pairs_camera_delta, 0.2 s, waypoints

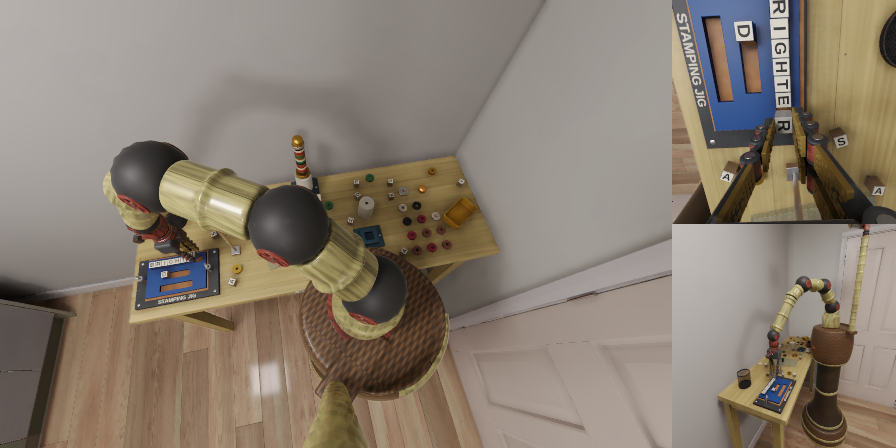R -522 104 1024, 0 43 90, -19 -89 42, 21. Camera 1067, 1 -43 -90

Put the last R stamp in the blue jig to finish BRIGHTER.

position x=-1 y=+9 z=+21 grip=-8
